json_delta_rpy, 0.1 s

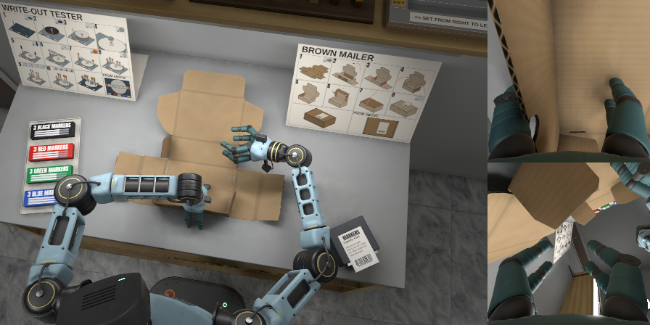R 603 -98 956, 19 94 -28, -89 29 35, 52, tips 19 -34 131, 19 34 131, -19 34 131, -19 -34 131. L 416 -21 833, 2 0 -100, 100 0 2, 112, tips 19 66 131, 19 -67 131, -19 -67 131, -19 67 131. Base. Camera 122 -240 2165, 33 7 -94, 17 -99 -2

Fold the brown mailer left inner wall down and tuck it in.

{"right": {"position": {"x": -2.1, "y": -0.2, "z": -9.3}, "rotation": {"roll": 0.1, "pitch": 0.9, "yaw": -0.4}}, "left": {"thumb": {"thumb_x": -0.5, "thumb_y": -0.5, "thumb_z": -0.9}}}
